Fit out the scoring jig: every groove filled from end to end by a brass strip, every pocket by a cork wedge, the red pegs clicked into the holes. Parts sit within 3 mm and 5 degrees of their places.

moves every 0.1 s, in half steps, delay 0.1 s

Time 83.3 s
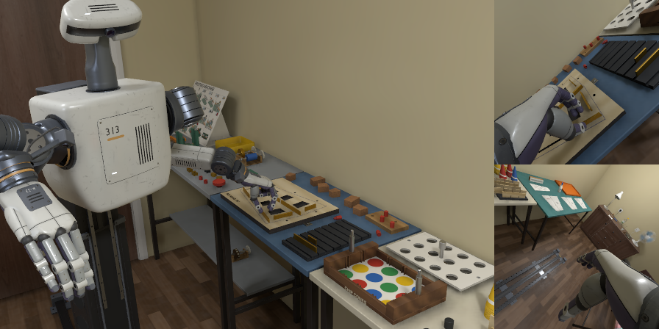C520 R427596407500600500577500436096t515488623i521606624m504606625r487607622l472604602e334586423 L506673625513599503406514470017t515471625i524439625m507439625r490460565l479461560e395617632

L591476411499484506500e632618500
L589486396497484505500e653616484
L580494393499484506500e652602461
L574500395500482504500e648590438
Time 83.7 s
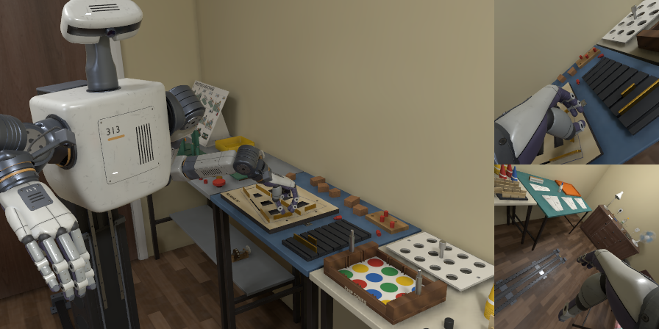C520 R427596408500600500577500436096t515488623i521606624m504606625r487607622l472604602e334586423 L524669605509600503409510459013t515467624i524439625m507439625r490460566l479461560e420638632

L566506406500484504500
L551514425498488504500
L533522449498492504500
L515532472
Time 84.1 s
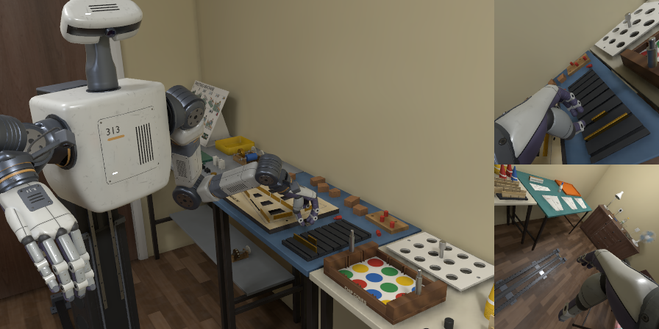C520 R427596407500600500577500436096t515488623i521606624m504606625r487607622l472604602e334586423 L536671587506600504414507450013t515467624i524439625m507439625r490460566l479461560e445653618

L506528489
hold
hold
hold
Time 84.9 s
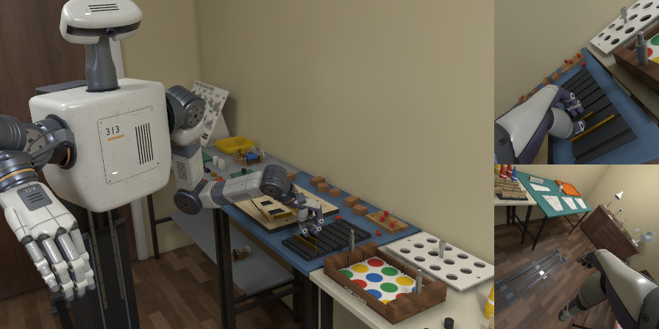C520 R427596407500600500577500436096t515488623i521606624m504606625r487607622l472604602e334586423 L538677584505600503415506448013t515467624i524439625m507439625r490460566l479461560e447656613

L508516490
L504514493
L502508496
hold
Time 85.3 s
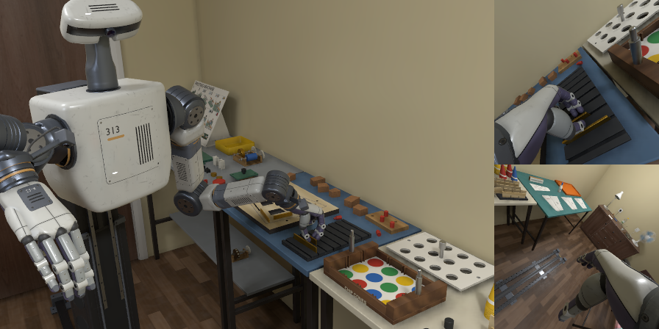C520 R427596407500600500577500436096t515488623i521606624m504606625r487607622l472604602e334586423 L539680582505600503415506448013t515467624i524439625m507439625r490460566l479461560e448656611

hold
Lt500496500i500504500m500504500
hold
Lt500496500i499504500m500505500
Lt500496500i499505500m500505500
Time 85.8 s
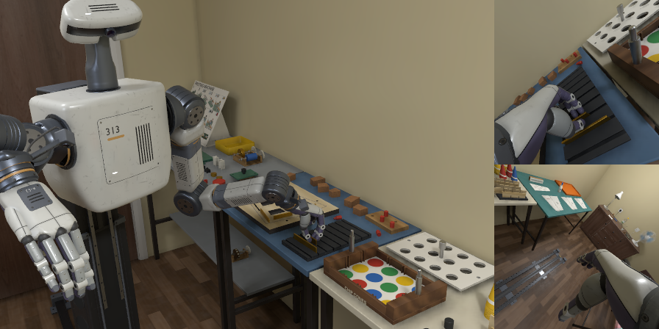C520 R427596407500600500577500436096t515488623i521606624m504606625r487607622l472604602e334586423 L539680582505600503415506448007t515464624i524443625m507442625r490460566l479461560e447656611

Lt500496500m500505500
Lt500496500i500505500m500505500
Lt500491497i499504498m499504498
Lt503471486i497513494m498513492r500500498l500499498
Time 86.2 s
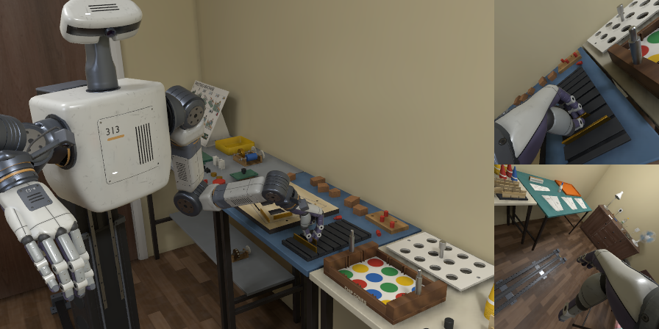C520 R427596407500600500577500436096t515488623i521606624m504606625r487607622l472604602e334586423 L539680582505600503415506448001t515462625i524446626m507446626r490460566l479461560e447656611

Lt507455470i495522487m498521485r500500497l500500497
Lt509452465i494525485m499524483
Li494526485r500500497l501500497
L500492500t508454466r500500497e506498506
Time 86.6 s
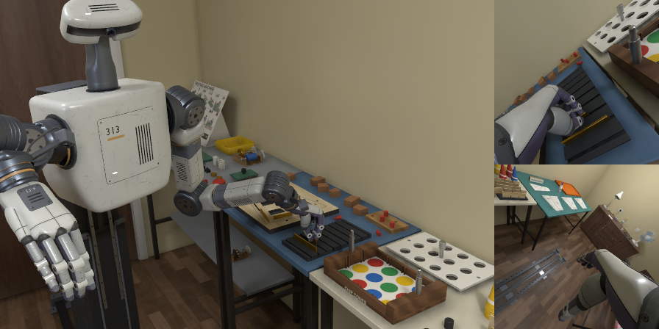C520 R427596407500600500577500436096t515488623i521606624m504606625r487607622l472604602e334586423 L539680582505600503415506448000t515459623i523447625m505447625r490460563l479461557e447656611

L500484500l501499498
L499468502500498500500t508455467r500500497l500500498
L494454511500494500500
L478454547502482501500r500499497l500500498
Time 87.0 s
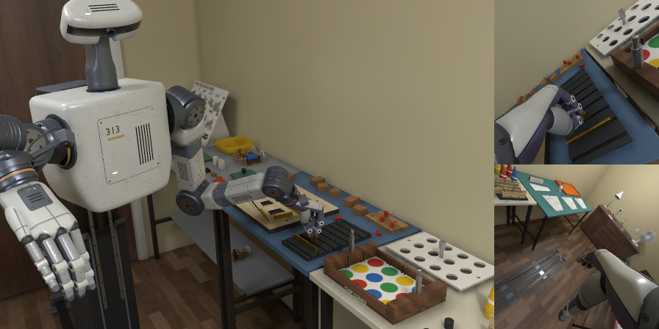C520 R427596407500600500577500436096t515488623i521606624m504606625r487607622l472604602e334586423 L539676582505600503415506447000t516459623i524446625m506447625r490460560l479460554e449656612

L460466590504466502500e469492519
L448480611504458502500e453488522
L447486617505456503500t507455467r499499499l500499499e451488519
L446490619505454503500e454488513
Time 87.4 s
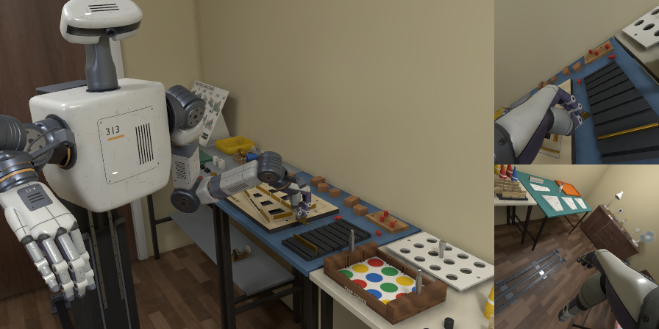C520 R427596408500600500577500436096t515488623i521606624m504606625r487607622l472604602e334586423 L530669601503600506430507428000t516459623i524446625m506447625r490459557l479460553e444655615

L448492615505454503500e459490512
L448494615505456503500r500499499l500499499e466490508
L449496618506456506500e470490509
L449498618506454506500e479490509
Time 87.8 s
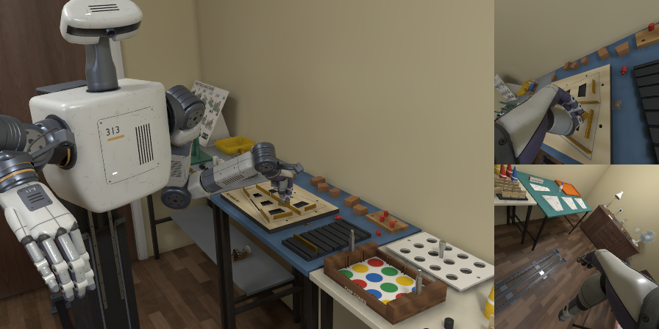C520 R427596407500600500577500436096t515488623i521606624m504606625r487607622l472604602e334586423 L519667626498600510457508410000t516459623i524446625m506447625r490458557l478459551e435652617

L449500618504454505500e484490509
L448502620504454505500e489492512
L449502618504456505500e498492515
L449502618503456506500e505492519
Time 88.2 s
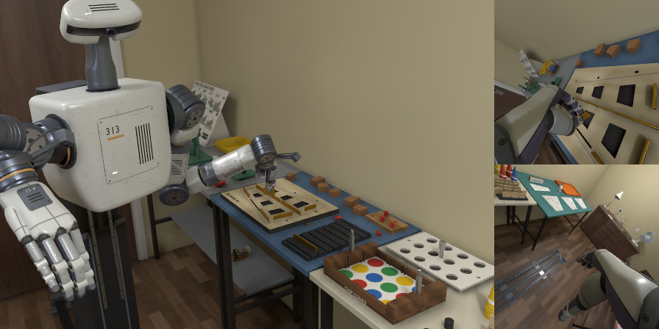C520 R427596407500600500577500436096t515488623i521606624m504606625r487607622l472604602e334586423 L510667649492599510485509402000t516459623i524446625m506447625r490458556l478459551e431650619

L449506618502456505500e511490522
L450508616502456505500e516490525
L451510613504458505500e521490528
L458514596503464504500e520490525
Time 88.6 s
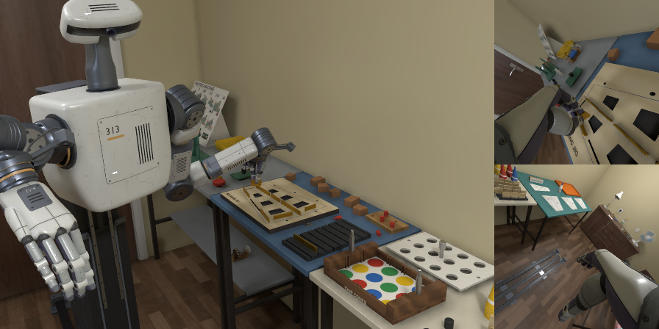C520 R427596407500600500577500436096t515488623i521606624m504606625r487607622l472604602e334586423 L497668676485599507520510403000t516459623i524446625m506447625r490458556l478459551e433648624

L468518574503472504500e519492520
L484526541501484503500e511496509
L494532519502492501500
L500522504502498501500
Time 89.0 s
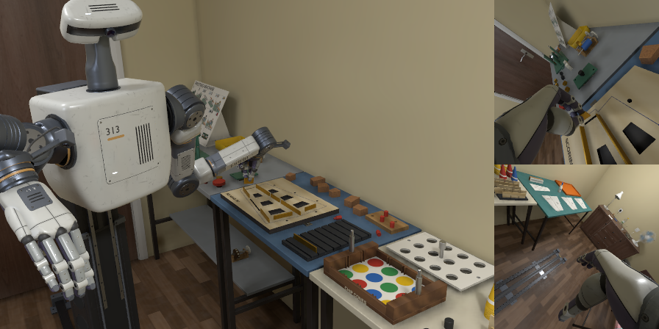C520 R427596408500600500577500436096t515488623i521606624m504606625r487607622l472604602e334586423 L492673690482598505537511408000t516459623i524446625m506447625r490458556l478459551e437647628

hold
hold
L500500500t506455468i493527484r500499499
hold
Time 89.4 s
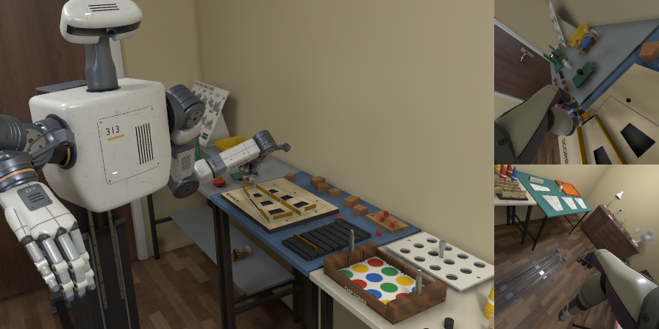C520 R427596407500600500577500436096t515488623i521606624m504606625r487607622l472604602e334586423 L492675690481598505537512408000t516459623i524446625m506447625r490458556l478459551e437647627

L500506500496502498500
L499510502494504494500
L499512502496504495500
L500510500
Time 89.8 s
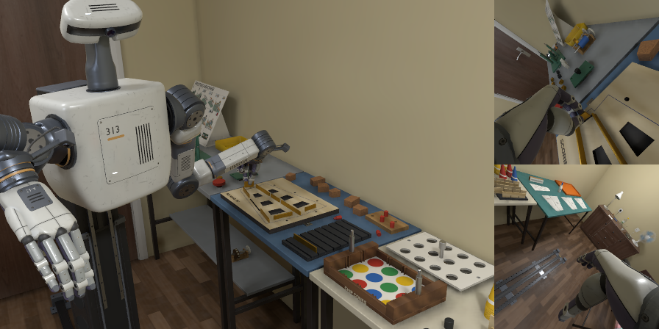C520 R427596407500600500577500436096t515488623i521606624m504606625r487607622l472604602e334586423 L491676690484599503536509407000t515459623i524446625m506447625r490457556l478459551e436647627

L504508500
L506506501
L502506501502500492500
L496508498506500485500
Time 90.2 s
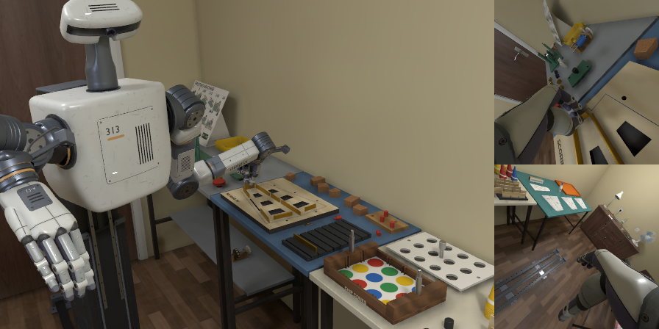C520 R427596407500600500577500436096t515488623i521606624m504606625r487607622l472604602e334586423 L492678690484599503536509407000t515459623i524447625m506447625r490457556l478459551e437648626

L493510496508500482500
L493510496508500482500
L496508498
L500504500502500496500
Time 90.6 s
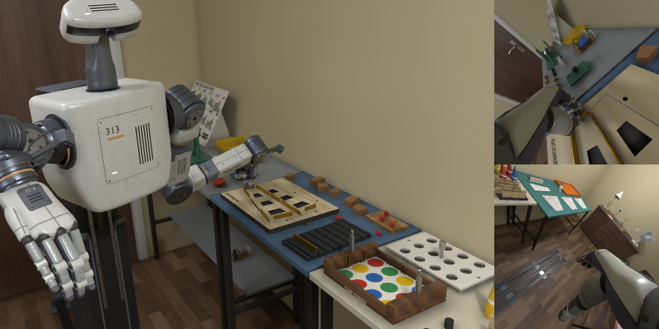C520 R427596407500600500577500436096t515488623i521606624m504606625r487607622l472604602e334586423 L491680690497600508537509407000t515459623i524446625m506447625r490457556l478459551e432650621

hold
hold
L500500500t502474488i496515494m499513493
Lt500501500i500501500m500501500
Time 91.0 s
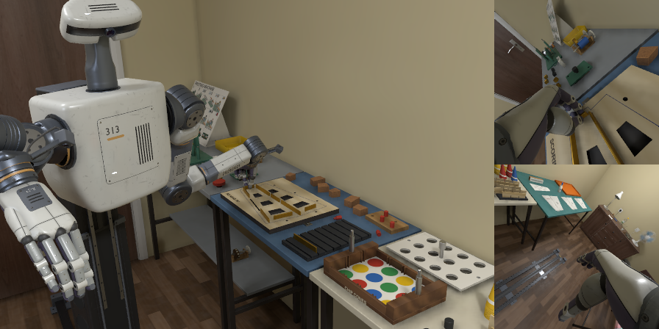C520 R427596407500600500577500436096t515488623i521606624m504606625r487607622l472604602e334586423 L491680690498600509537509407000t515459623i524446625m506447625r490457556l478459551e431650620

Lt500502500i501498500m501498500
L498498499t501504500i502496500m503496500
L501492498t500504500i500494500m501494500r500501502l500501501
L501482498t500505500i500495500m501494500r500502506l501503503
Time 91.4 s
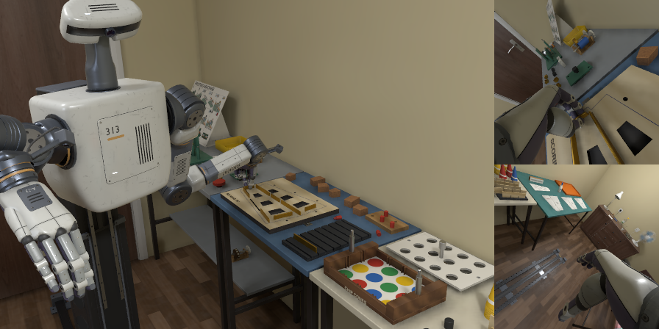C520 R427596407500600500577500436096t515488623i521606624m504606625r487607622l472604602e334586423 L491680690498600508537509407003t515462624i524444625m505445625r490457556l478459551e431650620

L504468489500504500500i500497500m501496500r500501504l501502505
L511458472500512500500r500503504
L524462436500524500500t500501501r500501505l500500502e481498494
L538474402498534499500l500500502e474502481
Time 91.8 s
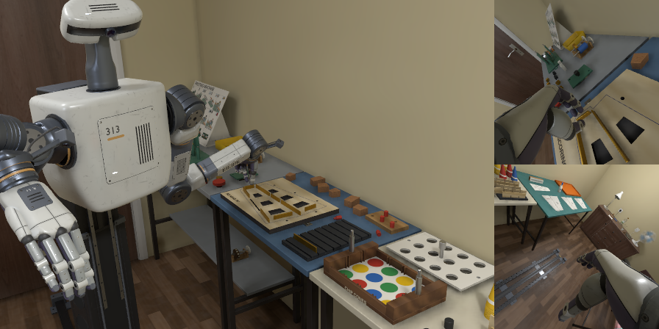C520 R427596408500600500577500436096t515488623i521606624m504606625r487607622l472604602e334586423 L493673685498600509531509405012t515467624i524439625m506439625r490460561l479461556e431650620

L542484386497540501500
L544488383499544502500r500500502l500500502
L544492383499544502500
L546494384498542499500r500500501l501500502e489504483
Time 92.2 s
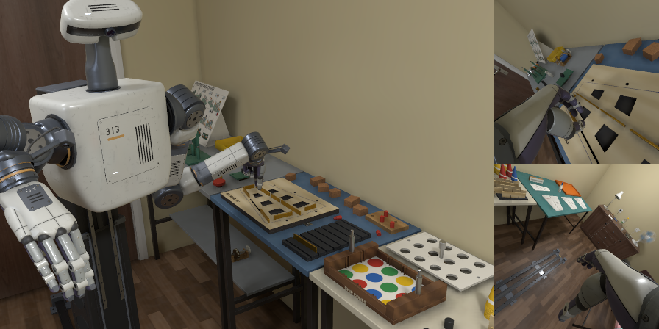C520 R427596407500600500577500436096t515488623i521606624m504606625r487607622l472604602e334586423 L502669661500600509501509400013t515467625i524439625m506439625r490460565l478461558e426651615

L546496384498542499500e495504488
L545498381497542501500e503506490
L545498381497544501500l500500501e511508492
L547498382497544501500e517508494
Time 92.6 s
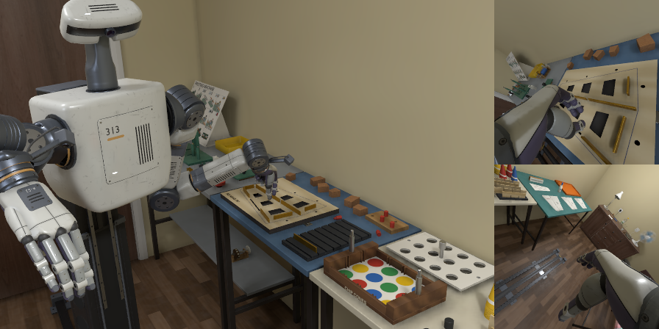C520 R427596407500600500577500436096t515488623i521606624m504606625r487607622l472604602e334586423 L510668639502600508475508404013t515467625i524439625m506439625r490460566l479461559e425652612

L546500384497542501500e526510494
L549502383498542499500e538504514
L545504385498542499500e553492552
L546506384497544501500e566492550
